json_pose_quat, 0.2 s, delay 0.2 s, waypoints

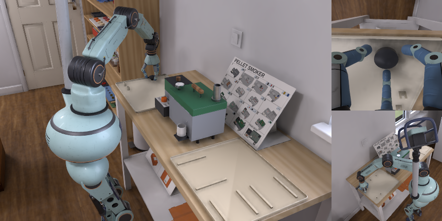R 465 443 28, 1 1 -100, 88 -48 1, 62, tips 0 -39 147, 34 20 146, -34 19 146. Base. Camera -185 -1200 786, 36 79 -50, 91 -41 -1
{"arm": {"position": [0.465, 0.443, 0.028], "rotation": [0.001, 0.860, 0.509, 0.007], "gripper": 0.062, "thumb": [0.000, -0.039, 0.147], "index": [0.034, 0.020, 0.146], "middle": [-0.034, 0.019, 0.146]}, "base": [0.000, 0.000, 0.000]}

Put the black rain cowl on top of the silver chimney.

{"arm": {"position": [0.465, 0.443, 0.029], "rotation": [-0.001, 0.862, 0.506, 0.004], "gripper": 0.049, "thumb": [0.000, -0.031, 0.147], "index": [0.027, 0.016, 0.146], "middle": [-0.027, 0.016, 0.146]}}
